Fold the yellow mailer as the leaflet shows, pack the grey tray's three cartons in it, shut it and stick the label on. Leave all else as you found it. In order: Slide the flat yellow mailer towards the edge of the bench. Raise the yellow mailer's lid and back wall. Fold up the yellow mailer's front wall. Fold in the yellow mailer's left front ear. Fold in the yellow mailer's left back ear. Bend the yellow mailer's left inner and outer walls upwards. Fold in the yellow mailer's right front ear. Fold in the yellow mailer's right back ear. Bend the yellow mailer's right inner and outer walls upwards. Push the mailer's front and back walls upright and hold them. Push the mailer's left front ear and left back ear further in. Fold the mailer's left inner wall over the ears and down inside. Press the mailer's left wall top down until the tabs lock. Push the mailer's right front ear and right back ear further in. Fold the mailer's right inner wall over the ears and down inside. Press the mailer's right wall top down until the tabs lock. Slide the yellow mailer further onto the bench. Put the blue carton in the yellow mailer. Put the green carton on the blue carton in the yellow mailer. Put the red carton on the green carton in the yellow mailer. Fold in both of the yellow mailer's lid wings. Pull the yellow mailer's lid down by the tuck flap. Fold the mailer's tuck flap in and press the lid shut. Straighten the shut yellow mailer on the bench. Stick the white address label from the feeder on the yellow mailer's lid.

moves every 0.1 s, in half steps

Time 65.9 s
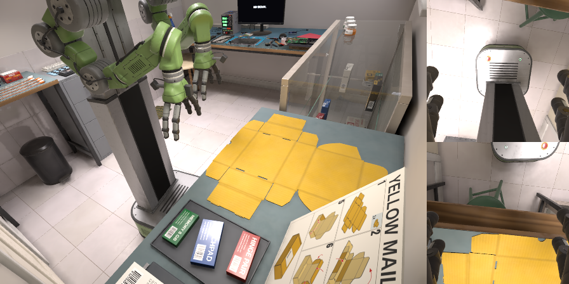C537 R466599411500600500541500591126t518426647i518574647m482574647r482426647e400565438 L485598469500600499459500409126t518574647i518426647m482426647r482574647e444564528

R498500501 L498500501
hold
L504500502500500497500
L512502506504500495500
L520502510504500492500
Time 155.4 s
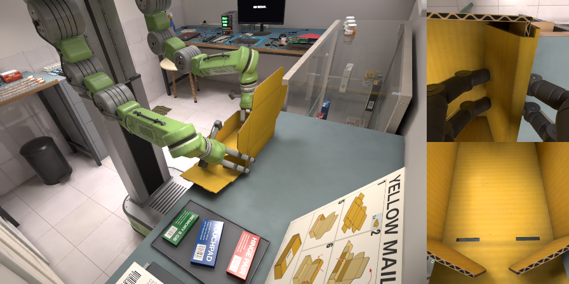C537 R498628398539573556582500443126t518406633i518595633m482591636r482410636e416577414 L528628441511599492557500582020t519521645i518485644m482486644r482520645e466577499

L501498504484502509500i500527486m500524488r500465482
L501496504483504511500
L498492501481504512500i500517491m500516492r500472485
L500492500481502512500t500484492i500514492m500514493r500473486
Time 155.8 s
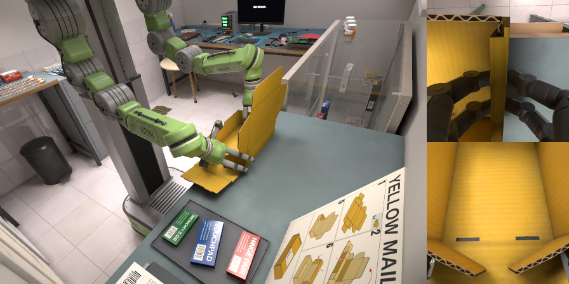C537 R499628398538573556582500443126t518408634i518592634m482582640r482419641e416578414 L529628443504598482558512581004t519514643i518494641m482494641r482514643e467577502

L500492500481504512500i500515492
L500492500484504509500i500516491
L499492498488502507500
Ri500494504 L495494496494500502500
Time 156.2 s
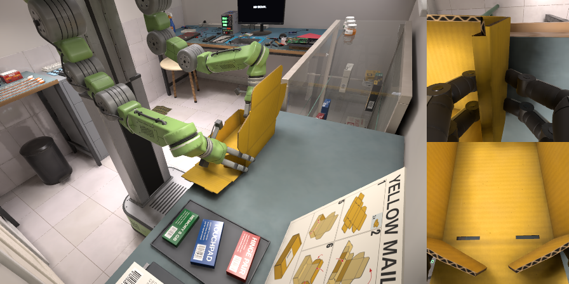C537 R499628398538574556582500443126t518409634i518592635m482582640r482419641e416578414 L530628443497596473558524578004t519513642i518493642m482492642r482512643e468577504

L494498495505500496500t500485493i500518489m500517490
L494502492513500490500
Rt501503502 L493504490517498487500
L493504490517496487500
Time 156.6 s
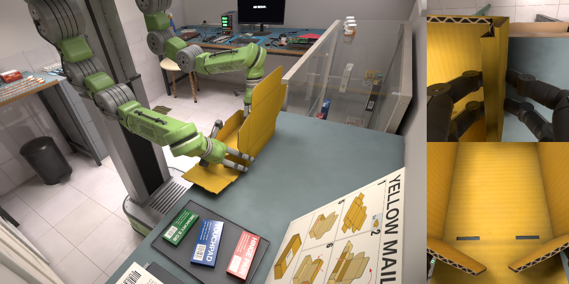C537 R499628398538574556582500443126t518409635i518592635m482582640r482419641e416578414 L530629443504598481558513581004t519513643i518493641m482493642r482512643e467577502

Rt500502502i500496503m500501500r500499500 L494506492514498489500i500517490m500516492
Rt500501501i500497502m500502499r500497499 L494506492510500493500
Rt500500501i500498501m500504498r500496498 L495506494505500496500
Rt501500500i500498501m500504498r500496498
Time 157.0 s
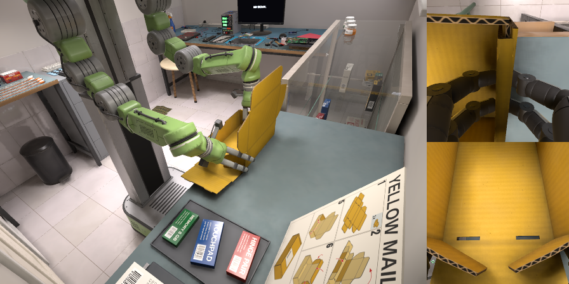C537 R498628399538574556582501443126t518408635i518593634m482583640r482417640e416578414 L530629443510599490557503582003t519513643i518494641m482493641r482513643e466577500

Ri500499501m500504498r500496498
Rt500501500
R496500498497500500500i500499501m500501500r500499500
R482498483497502500500t500500501i500499501m500499501r500502501
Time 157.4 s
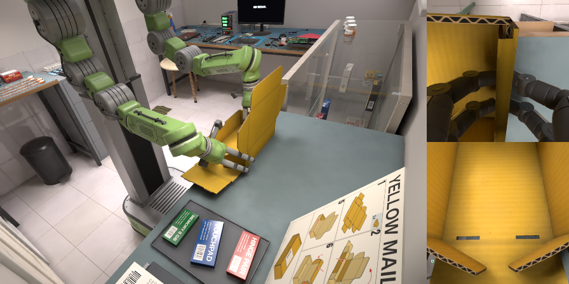C537 R498628398539574555582500443126t518408634i518593634m482587638r482413638e416578414 L530629443510599490557503582003t519513643i518494640m482493642r482512643e466577500

R471494472498502501500t500499500i500500499m500499500r500501500
R468490464t500497498i500502498m500501498r500499498
R472490466t500505504i500496503m500497503r500503503
R479488476t500511508i500491507m500492506r500508506
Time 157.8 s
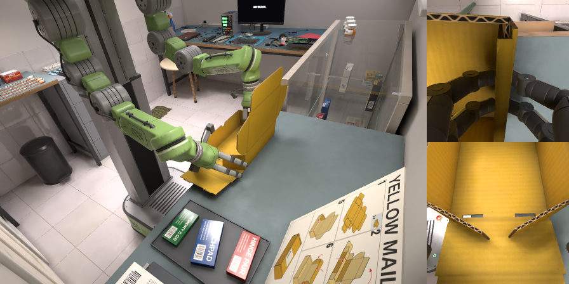C537 R492626391539574555581500442126t518409635i518592635m482586639r482414639e414577412 L530629443510599490557503582003t519513643i518493641m482493642r482512643e466577500

R485488484t500514510i500488509
R487486487t500513508i500487508m500489506r500512506 L496506498
R486486488t500511506i500486507m500489504r500512504 Li500516491m500515493
R487484490t500509504i500487505m500490503r500511503
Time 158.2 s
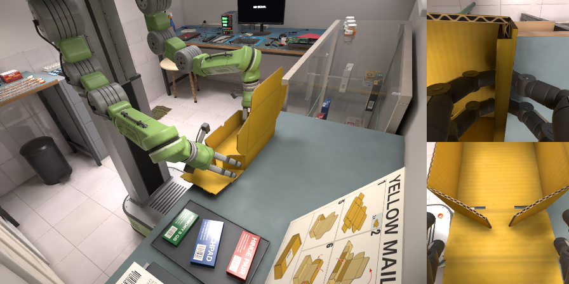C537 R489624388539574554581500442126t518425646i518576645m482573646r482428646e413575411 L530629443510599490557503582003t519513643i518493641m482493642r482512643e466577500

R486484491t500507502i500489503m500490502r500510501
R487482493t500506500i500490501m500488500r500512500
R486482495t500505500i500488500m500489500
R485484497t500506500i500490500m500496500r500504500
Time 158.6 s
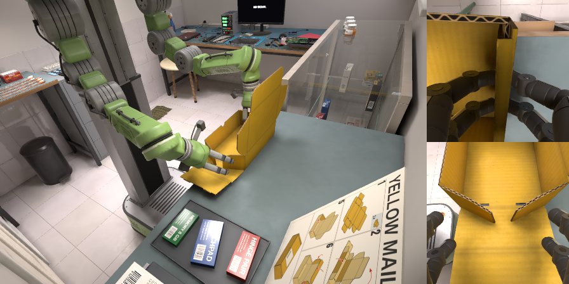C537 R486620387539574554581500442113t518433647i518562647m482560647r482441647e412574411 L530629443510599490557503582003t519513643i518493641m482493642r482512643e466577500

R485482497t500510500i500496500m500497500r500502500
R485482497t500504501i500497501m500495501r500505501
R497474510501494494500t500508502i500483501m500480501r500519501
R520454535499482483500t500500499i500499500m500499500r500500499
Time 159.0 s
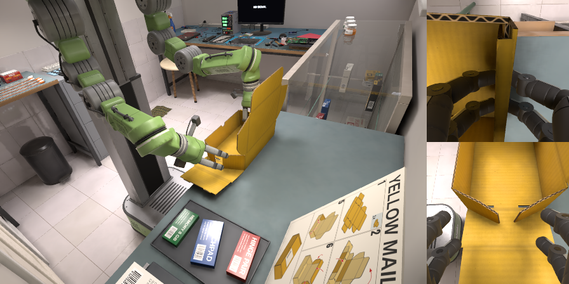C537 R485615388539573556583498444094t518441648i518552648m482550648r482451648e410573411 L530629443510599490557503582003t519513643i518493641m482493642r482512643e466577500

R540442555502476476500t500503499i500497500m500497500r500502500
R551444567505476474500t500500498i500508499m500510499r500490499
R555458571509482476500m500506499
R559474573517492479500
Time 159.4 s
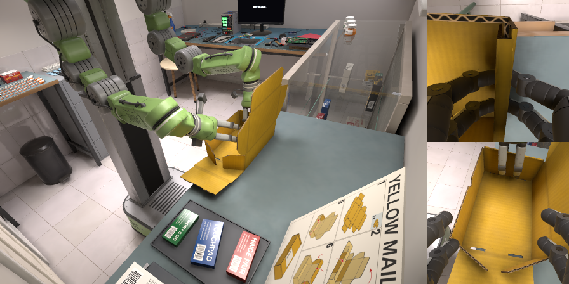C537 R496604402543563564589484457099t518442646i518557647m482557647r482443647e413571414 L530629443510599489557503582003t519513643i518493641m482493642r482512643e466577500

R561492577522498483500e518524517 Le502500499
R562506578525500483500
R561516579525500483500
R560520578527502482500
